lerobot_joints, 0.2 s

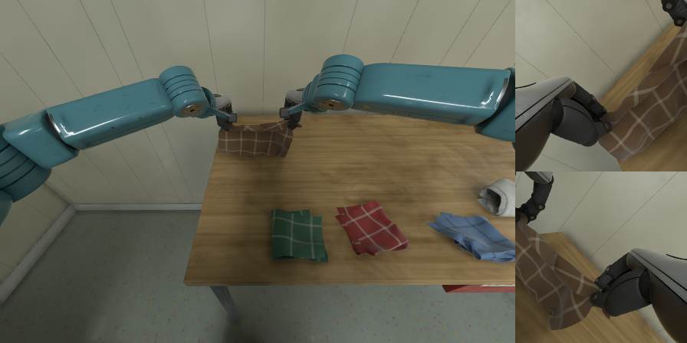R joints 117 30 -99 95 -127 60 -112, 680 -94 950, 26 4 -97, 95 16 26, 0, tips 16 45 122, 22 55 125, 4 57 125. L joints 102 29 -82 89 45 -64 58, 698 93 929, 26 -5 -97, -95 16 -26, 0, tips 16 -45 122, 21 -57 126, 4 -54 124. Torso joints 173. Base. Head 0 45. Camera 210 0 1227, 71 0 -71, 0 -100 0
{"right_j1.pos": 116.8, "right_j2.pos": 30.5, "right_j3.pos": -98.7, "right_j4.pos": 94.5, "right_j5.pos": -127.2, "right_j6.pos": 59.7, "right_j7.pos": -112.0, "right_grip.pos": 0, "right_thumb_x.pos": 16.4, "right_thumb_y.pos": 45.1, "right_thumb_z.pos": 122.2, "right_index_x.pos": 22.3, "right_index_y.pos": 55.5, "right_index_z.pos": 125.2, "right_middle_x.pos": 4.3, "right_middle_y.pos": 57.1, "right_middle_z.pos": 125.2, "left_j1.pos": 102.1, "left_j2.pos": 28.9, "left_j3.pos": -82.3, "left_j4.pos": 89.5, "left_j5.pos": 45.2, "left_j6.pos": -64.2, "left_j7.pos": 58.5, "left_grip.pos": 0, "left_thumb_x.pos": 16.0, "left_thumb_y.pos": -44.8, "left_thumb_z.pos": 121.6, "left_index_x.pos": 20.6, "left_index_y.pos": -56.7, "left_index_z.pos": 125.7, "left_middle_x.pos": 4.3, "left_middle_y.pos": -54.5, "left_middle_z.pos": 124.3, "t1.pos": 173.4, "forward.pos": 0.0, "left.pos": 0.0, "turn_left.pos": 0.0, "pan.pos": 0.0, "tilt.pos": 44.9}

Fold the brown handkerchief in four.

{"right_j1.pos": 115.8, "right_j2.pos": 31.9, "right_j3.pos": -99.2, "right_j4.pos": 98.7, "right_j5.pos": -130.0, "right_j6.pos": 60.8, "right_j7.pos": -108.7, "right_grip.pos": 0, "right_thumb_x.pos": 20.0, "right_thumb_y.pos": 74.9, "right_thumb_z.pos": 105.1, "right_index_x.pos": 19.6, "right_index_y.pos": 32.9, "right_index_z.pos": 113.4, "right_middle_x.pos": 4.8, "right_middle_y.pos": 44.5, "right_middle_z.pos": 118.6, "left_j1.pos": 100.6, "left_j2.pos": 30.2, "left_j3.pos": -82.6, "left_j4.pos": 93.1, "left_j5.pos": 43.2, "left_j6.pos": -65.0, "left_j7.pos": 60.8, "left_grip.pos": 0, "left_thumb_x.pos": 20.1, "left_thumb_y.pos": -73.2, "left_thumb_z.pos": 105.8, "left_index_x.pos": 19.6, "left_index_y.pos": -31.0, "left_index_z.pos": 113.2, "left_middle_x.pos": 4.8, "left_middle_y.pos": -44.3, "left_middle_z.pos": 119.1, "t1.pos": 173.4, "forward.pos": 0.0, "left.pos": -0.2, "turn_left.pos": 0.0, "pan.pos": 0.0, "tilt.pos": 44.9}
